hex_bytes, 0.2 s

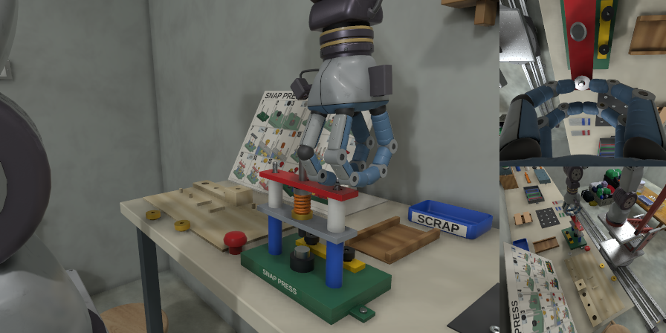R 120 121 414, 5 100 -8, 80 0 60, 17, tips 19 -17 131, 18 16 131, -18 6 130, -18 -6 130. Camera 1104, -1 22 97, 100 2 0

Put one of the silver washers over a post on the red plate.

807803845800800800FA5800800800800800800800800800800800800
